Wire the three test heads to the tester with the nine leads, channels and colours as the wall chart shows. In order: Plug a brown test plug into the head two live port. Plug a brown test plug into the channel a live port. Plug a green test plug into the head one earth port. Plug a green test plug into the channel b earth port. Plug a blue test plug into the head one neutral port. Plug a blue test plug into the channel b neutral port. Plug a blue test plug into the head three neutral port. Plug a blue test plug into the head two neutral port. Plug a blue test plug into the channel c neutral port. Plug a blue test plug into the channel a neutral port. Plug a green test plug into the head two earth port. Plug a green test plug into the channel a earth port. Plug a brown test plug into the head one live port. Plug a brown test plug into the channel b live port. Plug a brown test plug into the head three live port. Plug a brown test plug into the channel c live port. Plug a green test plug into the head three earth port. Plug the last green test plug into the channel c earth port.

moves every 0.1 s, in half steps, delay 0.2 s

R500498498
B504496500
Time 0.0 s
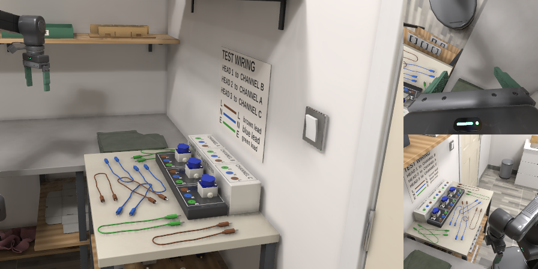C519 R344596661500600500422500562110e315506579

B513487500
B524476500
B532468501
B534466501
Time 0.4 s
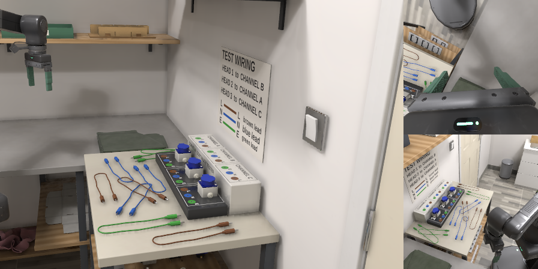C519 R348596661500600500422500562110e318506579

B530470501
B521479500
B509491500
hold
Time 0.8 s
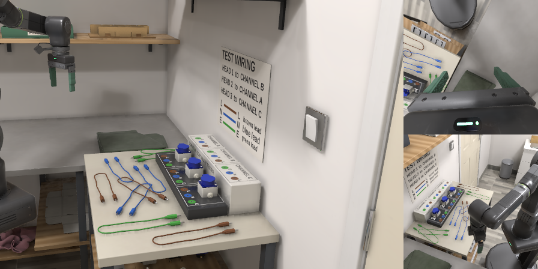C519 R369596664499600500422499562110e337506581

hold
R500500500
hold
hold
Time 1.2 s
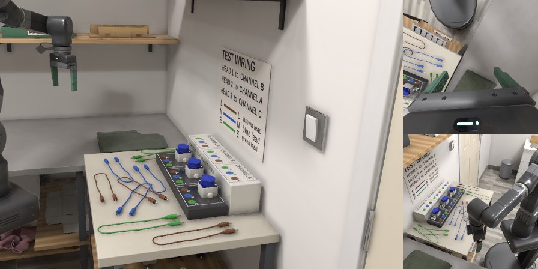C519 R369596664500600500421500562110e340506581

hold
hold
R511498487500504500460
R527498475500510498460
R547496457500518494460
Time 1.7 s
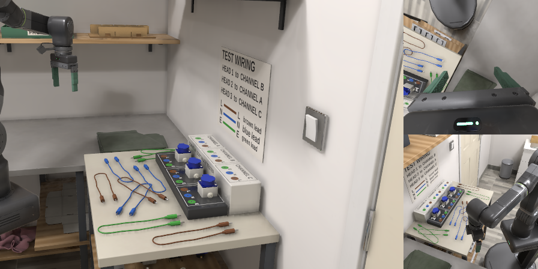C519 R369596664500600500422500562110e341506582

R563496441500524492500
R578496426499532488460
R587498418500538485460
R590498415500540484460
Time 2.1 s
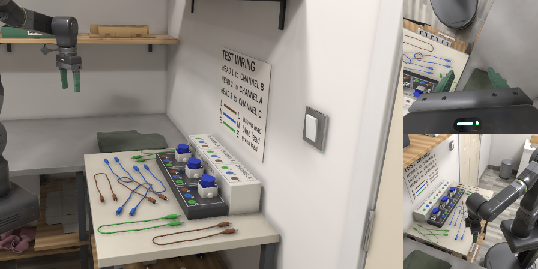C519 R379595656503600500430502571071e341505576

R593496412499542482462
R594496414500546477500
R594496414500546477500
R594496414500546477500
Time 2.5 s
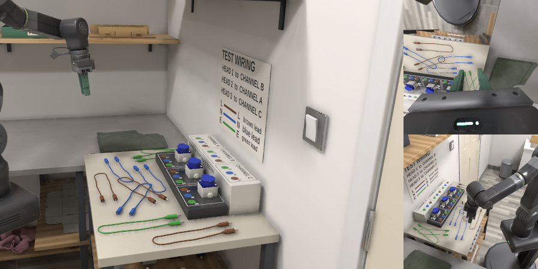C519 R398595638514599498455508589026e342504568

R594498414500546475500
R592498415500546475500
R592498415500546477500
R594496414500546477500
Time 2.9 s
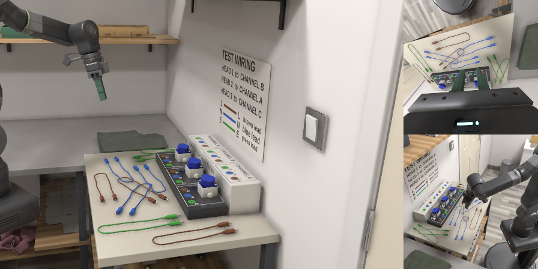C519 R419595619528596491490512599026e342504564

R596496414498544478500
R594496414498542478500
R594498414498540478500
R592498415499538480500
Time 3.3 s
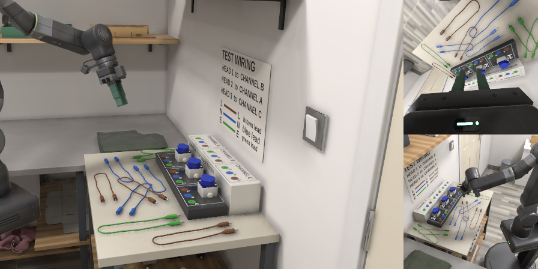C519 R439594600538590480526511596026e347504566

R590498417501536481500
R582496425500530484500
R570498435498526486500
R552498454499518488500
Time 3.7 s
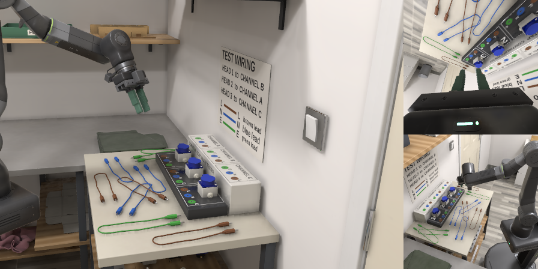C519 R459594582542585469553505585026e357506569

R534498471500510492500
R515498486
R505498495500502498500
hold
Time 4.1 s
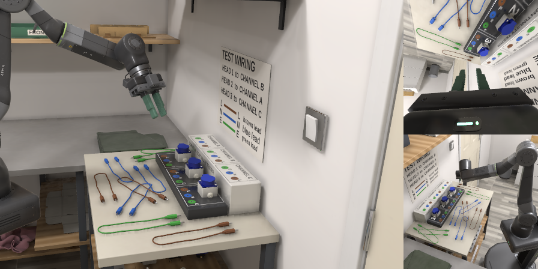C519 R471594571544582463565500576026e365508570

hold
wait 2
R496498501
R494498501
hold
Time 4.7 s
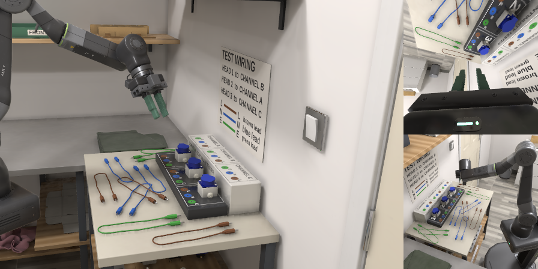C519 R472594570544581462565500576026e366508570

hold
R498498499
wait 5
R498502500
R498508500e500510500
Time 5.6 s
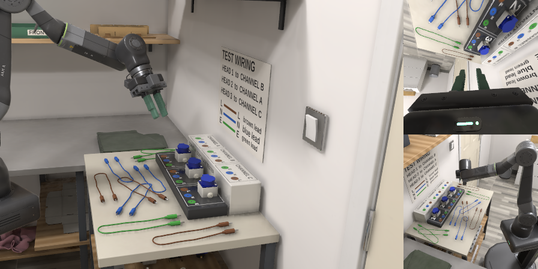C519 R471594570544581462565500576026e366508570

R498518500e500522500
R498528500e500532500
R498538500e500538500
R498548499e502542501
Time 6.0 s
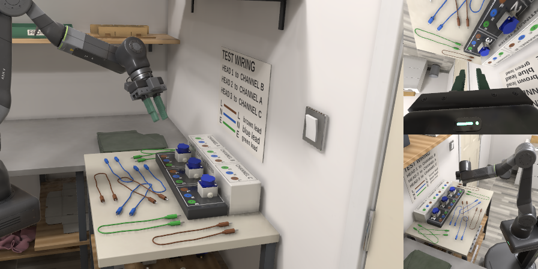C519 R471597570544581462565500576026e366511570

R498548499e502542501
R498546500e502542501
R498542500e500542500
R498540500e500542500
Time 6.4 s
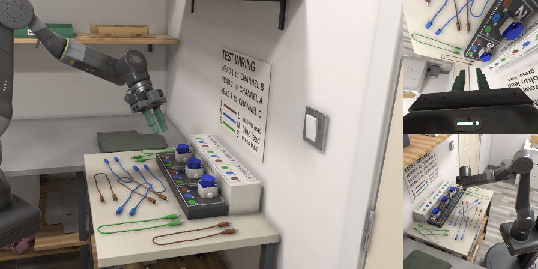C519 R471607570544581462565500576026e366519570

R498540499e500542500
R498540499e500542500
R498538500e500542500
R498538500e500542500
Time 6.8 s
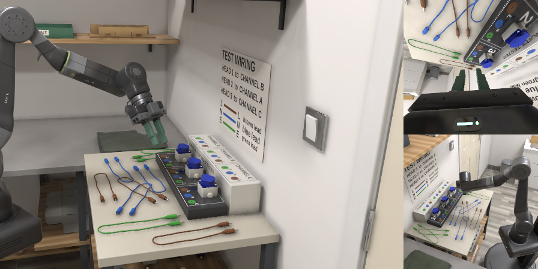C519 R471617570544581462565500576026e366529570

R498540500e500542500
R498542500e500542500
R498542500e500542500
R498540499e500542500
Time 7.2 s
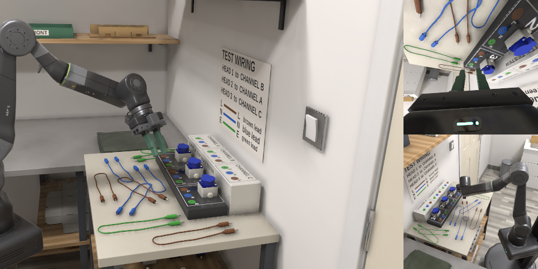C519 R471626570544581462565500576026e366538570

R498540499e500542500
R498540500e500542500
R498538500e500542500
R498538500e500542500
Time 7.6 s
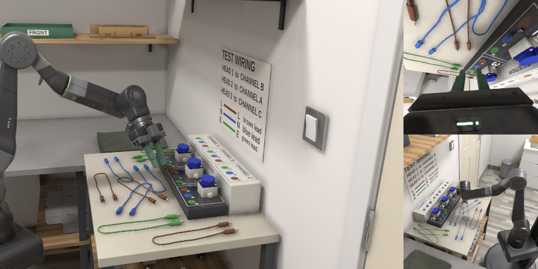C519 R471635570544581462565500576026e366547570

R498538500e500542500
R498534500e498540499
R498524499e495536497
R498512499e498522499
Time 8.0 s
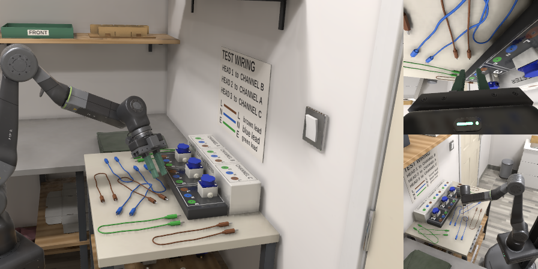C519 R471644570544581462565500576026e366556570

hold
R498500500
hold
hold
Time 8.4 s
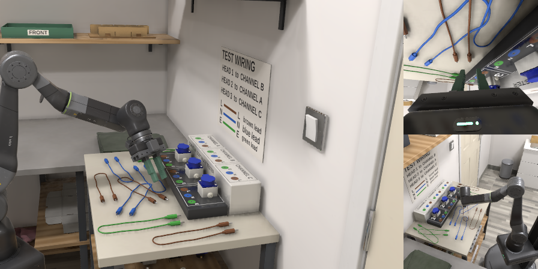C519 R471646570544581462565500576026e366561570

hold
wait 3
R503518495495502495500
R508538490491506490500
R508548490491504490500
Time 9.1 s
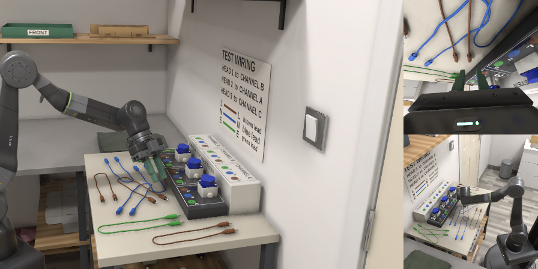C519 R472647570544581462566500575026e366561570

R504546493492504492500
R501536496495502495500
R500524500499500496474
R498510499
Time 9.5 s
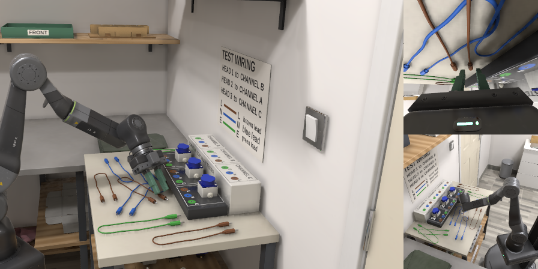C519 R473657568548575455568501573026e371563573

R498502499500500500500
hold
hold
hold
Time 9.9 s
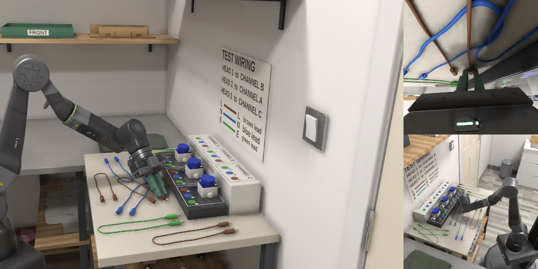C519 R473659568548575454568500573012e373564573

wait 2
R498480500501500496500
R495456503504500491500
R489432507507498486500
R486416510508496483500
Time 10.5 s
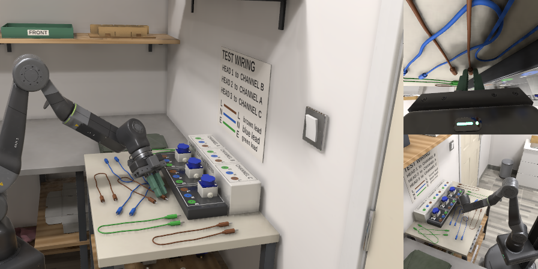C519 R473658568549574455568499573012e372563573

R479410516508494483500
R473412523508492482500
R468414527510492481500
R466416527510490483500
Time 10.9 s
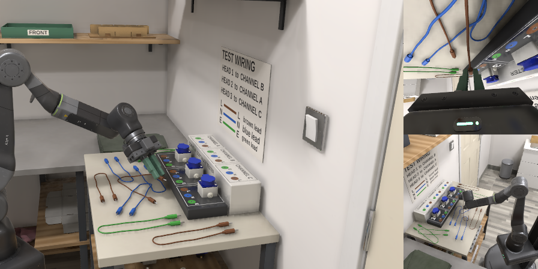C519 R470641570559571460565488575012e359559568

R466416529510490483500
R467418531510490483500
R465418534510488483500
R465418534510488483500
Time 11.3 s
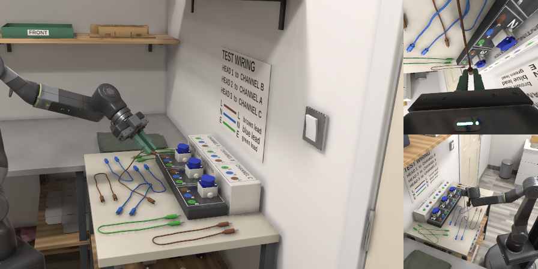C519 R463622577570564470557474577012e343556560

R463420534511488485500
R464422538513488484500
R465422540513486484500
R465422540511486485500
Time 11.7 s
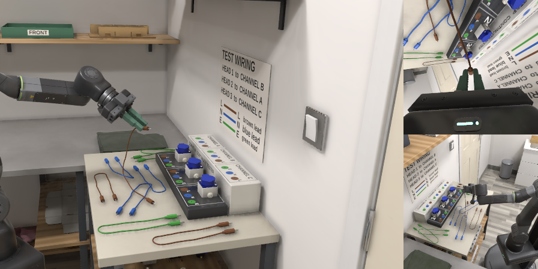C519 R456605584580557481547461580012e330557552

R463424542510490489500
R464426544506496492500
R465426548505498497500
R465428548505498497500
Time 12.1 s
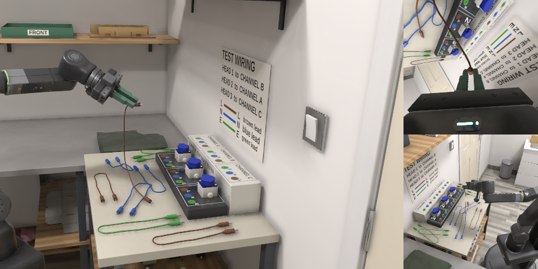C519 R448588593587549493535450579012e323558544

R465430550507494496500
R465428550511492493500
R466428552513488493500
R469432555513484493500
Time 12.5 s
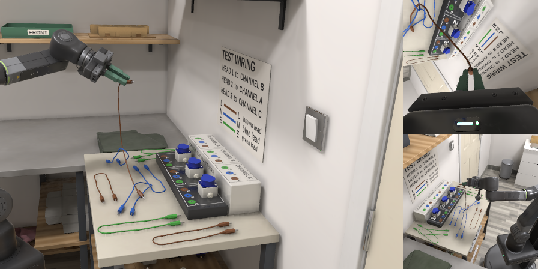C519 R440572603588547497531446578012e325558542

R472434559513482493500
R474438560513484493500
R479452549511488493500
R487466536509490494500
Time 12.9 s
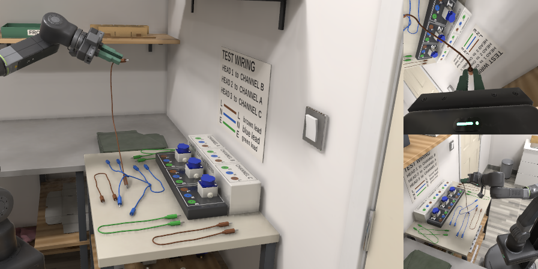C519 R433556615590542511520437575012e327558540

R492482518
R498494507
hold
hold
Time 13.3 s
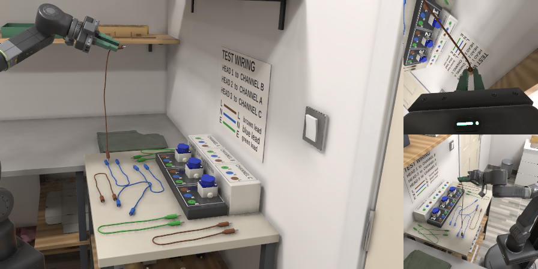C519 R429549623591537520512432572012e329558541

hold
hold
R501500498
hold
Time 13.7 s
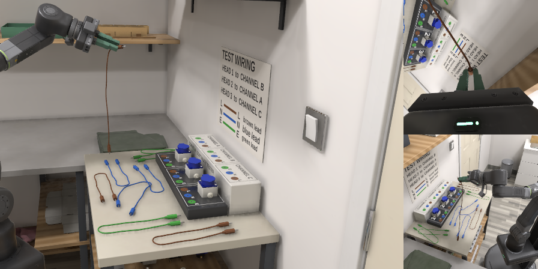C519 R430549624591537520512432572012e329558541

R502500500
hold
hold
hold
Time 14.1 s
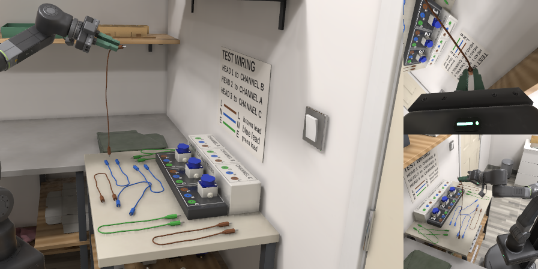C519 R430549623591537520512432572012e329558541

hold
hold
hold
hold
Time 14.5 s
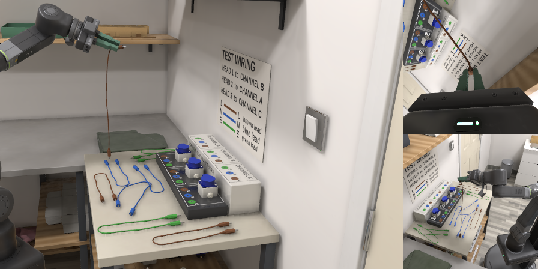C519 R430549623591537520512432572012e329558541

hold
hold
hold
hold
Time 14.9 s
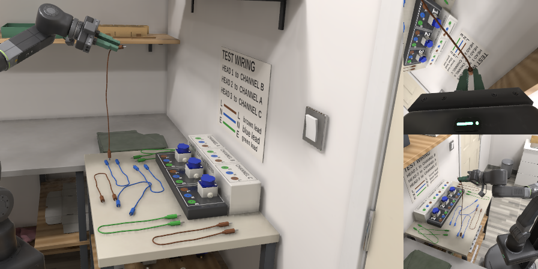C519 R430549623591537520512432572012e329558541

hold
hold
hold
hold
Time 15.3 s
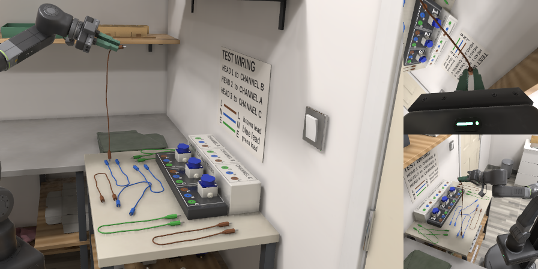C519 R430549623591537520512432572012e329558541

hold
hold
hold
hold
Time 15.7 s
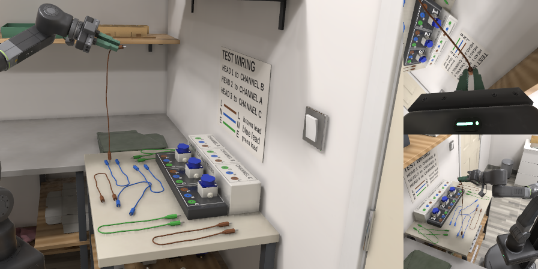C519 R430549623591537520512432572012e329558541

R509500485500504500500
R518500466500510500500
R533502444500516500500
R543502427500522500500
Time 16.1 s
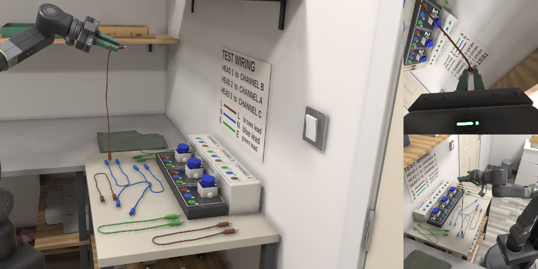C519 R431549622591537519513432572012e329558541

R551500415500526500500
R554500412498528500500
R556502412498528500500
R556502412498528500500
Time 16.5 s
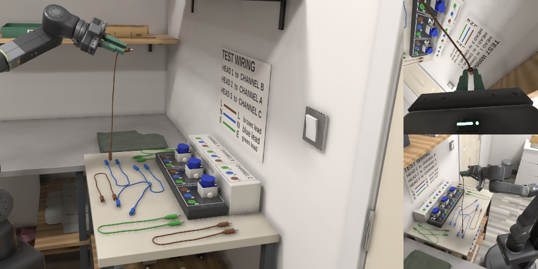C519 R439549607593537505524432569012e326558543

R556502412500530500500
R558502413500530502500
R558502413499528502500
R558502413498528500500
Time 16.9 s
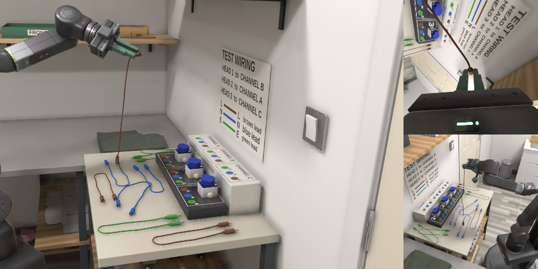C519 R452549588591538485538433563012e328557548

R558504413498528500500
R559506415498526500500
R559512415498526500500
R555520418499524502500
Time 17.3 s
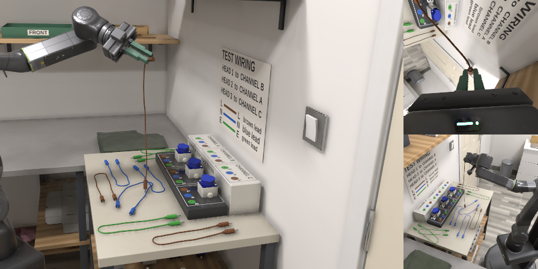C519 R465550569586539467551434555012e335556556

R546542429496520509500
R528564448493514514500
R500580484492504517500
R473586515493496520500
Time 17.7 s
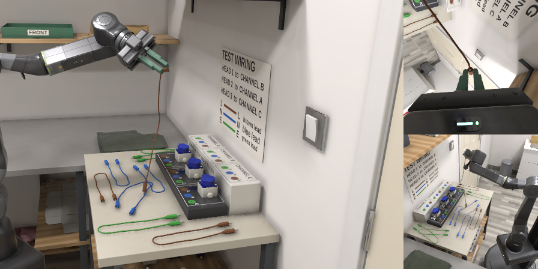C519 R477556551578541452562437546012e346557560

R455586534493490520500
R453584543493488520500
R452580545493486520500
R450580548493484520500
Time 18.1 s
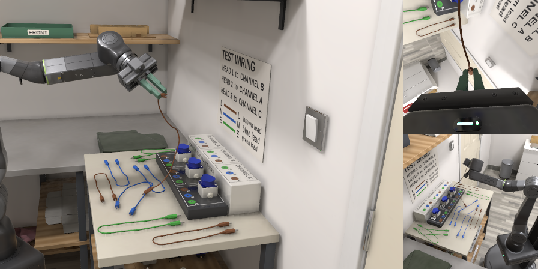C519 R473574552572549450569449551012e344556559

R451578550492484518500
R454578553492484518500
R457576556490482519500
R457574558490482517500
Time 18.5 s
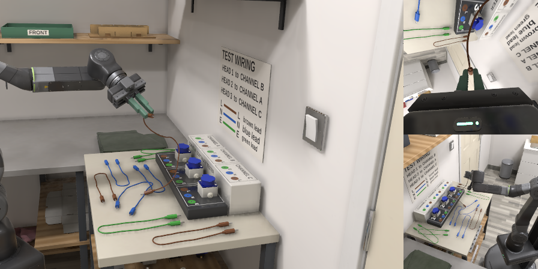C519 R463592562570556455569462561012e337556557

R460570555492482517500
R467562550493484514500
R486548543496490509500
R505538536503498503500
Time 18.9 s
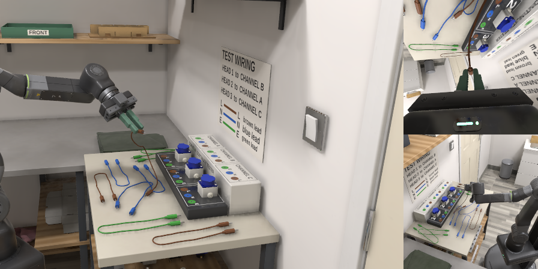C519 R453608575568561460564476573012e335556556

R520532530521508501500
R528526528541518500500
R534526528560528501500
R539526531577536501500
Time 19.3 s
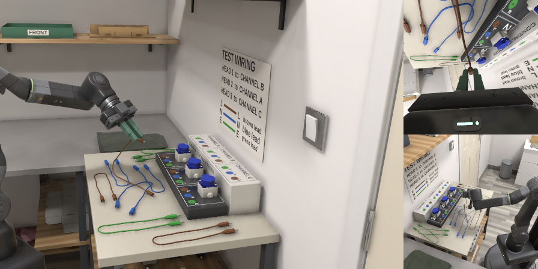C519 R453617583566566464564475573012e340556559

R541526531587542501500
R539524531591548502500
R539524531590552506500
R539524531591554508500
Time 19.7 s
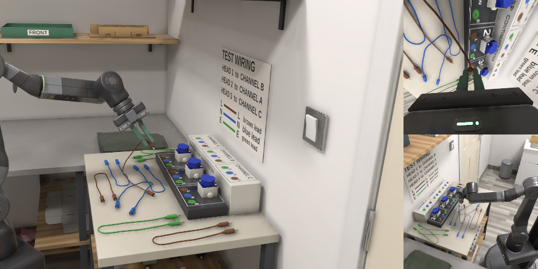C519 R462623590559580488579446531012e345557562

R539526531589556510500
R539526531586556513500
R538528529576550516500
R536528528564544515500
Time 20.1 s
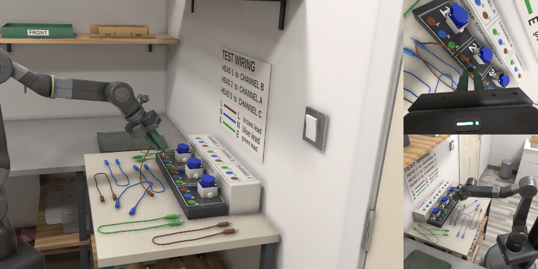C519 R471629597556580520579454460012e352557563

R531528525547534513500
R524528521532522511500
R514524513518510506500
R505516505
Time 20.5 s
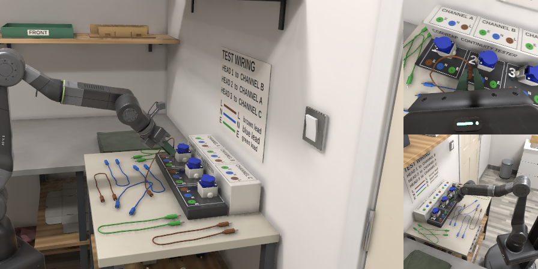C519 R479635603558572538562492422012e360559565

R498506500
hold
hold
hold
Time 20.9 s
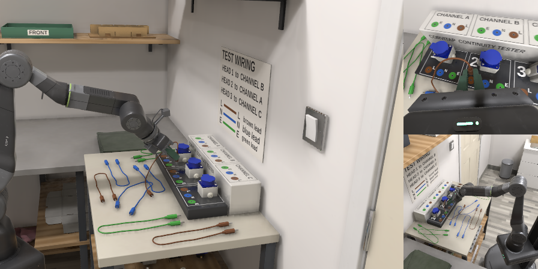C519 R482639605557571541558500419012e364560566

hold
hold
R496498501
hold
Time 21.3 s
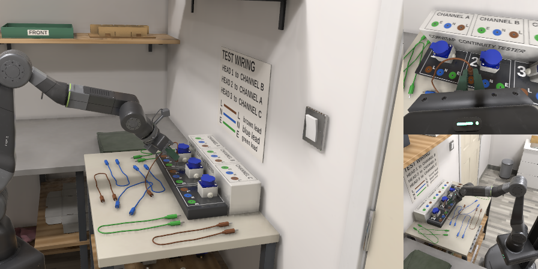C519 R481639605557571541558500419012e364560566

hold
hold
hold
hold
hold
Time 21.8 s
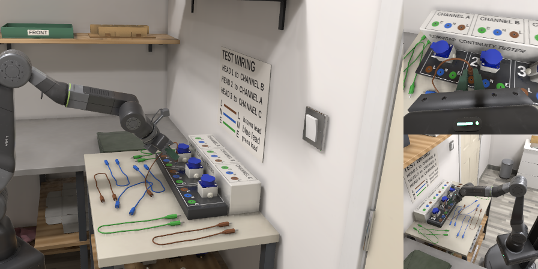C519 R481639605557571541558500419012e363560566

R489514497499500502500
R482528494
R486526495
R495518497498500500500
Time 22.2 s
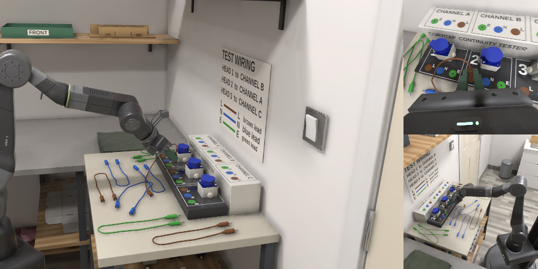C519 R480642604557572541558500419012e363560566

R498516499
R498516500
R498512500
hold
